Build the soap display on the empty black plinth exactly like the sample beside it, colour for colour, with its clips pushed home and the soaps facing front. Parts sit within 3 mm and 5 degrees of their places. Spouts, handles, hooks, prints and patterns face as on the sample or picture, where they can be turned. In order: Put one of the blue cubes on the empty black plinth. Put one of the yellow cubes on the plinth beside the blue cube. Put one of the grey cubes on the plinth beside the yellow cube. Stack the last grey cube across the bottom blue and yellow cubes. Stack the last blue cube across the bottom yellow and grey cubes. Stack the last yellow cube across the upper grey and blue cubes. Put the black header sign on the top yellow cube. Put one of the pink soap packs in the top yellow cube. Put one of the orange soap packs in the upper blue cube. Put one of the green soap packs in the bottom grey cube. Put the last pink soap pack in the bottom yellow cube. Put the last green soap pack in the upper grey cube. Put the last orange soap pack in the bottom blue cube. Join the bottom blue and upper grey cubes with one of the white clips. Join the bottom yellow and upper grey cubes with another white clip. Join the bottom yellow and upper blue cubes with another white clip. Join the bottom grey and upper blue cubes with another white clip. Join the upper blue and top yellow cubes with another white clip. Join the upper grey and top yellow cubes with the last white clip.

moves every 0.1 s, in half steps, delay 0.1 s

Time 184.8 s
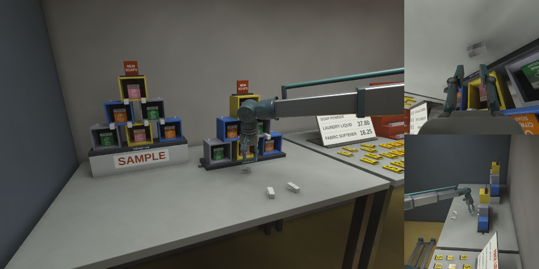C516 R548583444511595529406500534033e563526413

R506498496517420500500
R507500494515420501500
R507502492512418502500
R507504492512418502500
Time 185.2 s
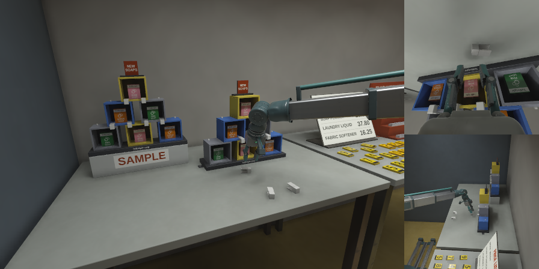C516 R549583444495592540401500489033e572527407

R508504490511418504500
R508504490512418507500
R507504492512418509500
R508502495511420511500
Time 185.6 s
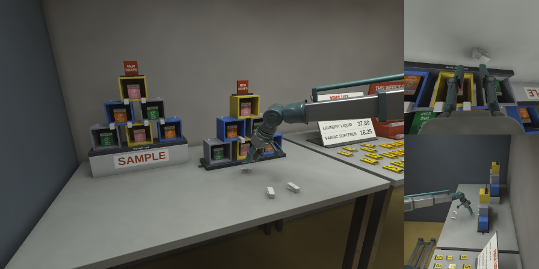C516 R550584442474589538417500445033e585529406

R506500496510420512500
R506500496509420514500
R506500496509418516500
R507502498507420516500
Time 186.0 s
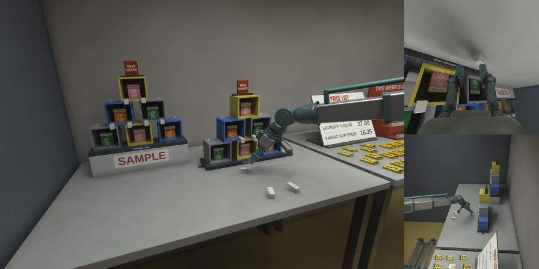C516 R552584441454585526450499413033e597531410

R505512498505434515500
R505522498502450511500
R503522499502470507500
hold
